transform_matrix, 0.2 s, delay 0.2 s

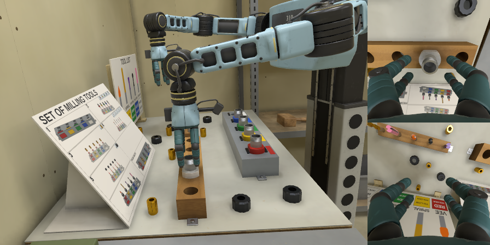R 563 -161 235, 0 0 -100, 0 100 0, 61, tips 19 -39 131, 19 38 132, -19 38 132, -19 -38 132. L 567 299 106, -1 -1 -100, 24 97 -1, 61, tips 18 39 131, 19 -38 131, -19 -39 131, -19 39 131. Base. Camera 682 896 376, -17 -94 -29, -98 20 -9
right matrix: -1.000 0.001 -0.002 0.563 0.001 1.000 -0.001 -0.161 0.002 -0.001 -1.000 0.235; gripper: 0.061; thumb: 0.019 -0.039 0.131; index: 0.019 0.038 0.132; middle: -0.019 0.038 0.132; ring: -0.019 -0.038 0.132
left matrix: -0.971 0.238 -0.008 0.567 0.238 0.971 -0.011 0.299 0.005 -0.013 -1.000 0.106; gripper: 0.061; thumb: 0.018 0.039 0.131; index: 0.019 -0.038 0.131; middle: -0.019 -0.039 0.131; ring: -0.019 0.039 0.131
base: 0.000 0.000 0.000

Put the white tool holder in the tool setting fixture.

right matrix: -1.000 0.000 -0.003 0.562 0.000 1.000 -0.002 -0.161 0.003 -0.002 -1.000 0.236; thumb: 0.019 -0.039 0.130
left matrix: -0.971 0.238 0.004 0.569 0.238 0.971 -0.001 0.300 -0.004 0.000 -1.000 0.098; index: 0.019 -0.039 0.131
